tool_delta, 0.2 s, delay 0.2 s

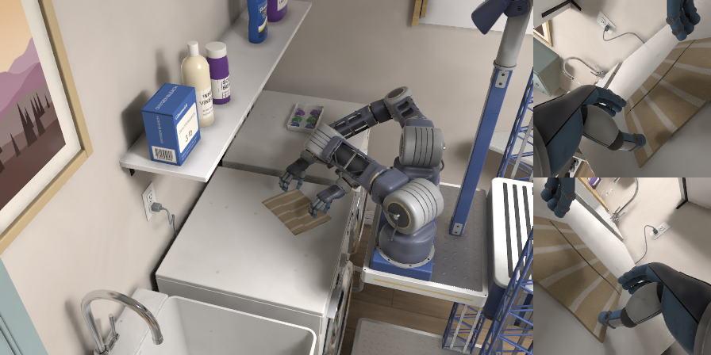R 78 1337 1550, -25 94 -25, -75 -35 -56, 53, tips 13 6 104, 18 72 105, 3 72 105, -11 72 102. L 169 1337 1418, -32 94 -14, 80 34 49, 53, tips 13 -7 104, 17 -72 105, 3 -72 105, -11 -73 102. Camera 1377, -1 64 77, 100 1 0

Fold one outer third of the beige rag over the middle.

R499493509525500499501t500500500i500500500m500500500r500500500 L499506510476500500499t500500500i500500500m499500501r500500500
